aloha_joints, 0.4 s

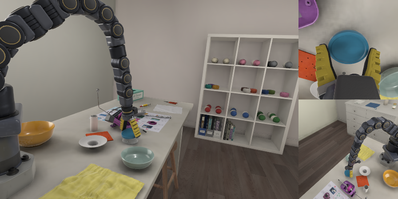R joints -10 18 2 28 -6 2 -1, 420 68 785, 20 5 -98, 24 -97 0, 64. Camera 89 -551 1081, 55 81 -22, 84 -55 7
[-0.168, 0.306, 0.031, 0.482, -0.111, 0.031, -0.021, 0.73]

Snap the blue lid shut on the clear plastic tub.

[-0.198, 0.335, 0.048, 0.419, -0.108, 0.140, -0.031, 0.65]
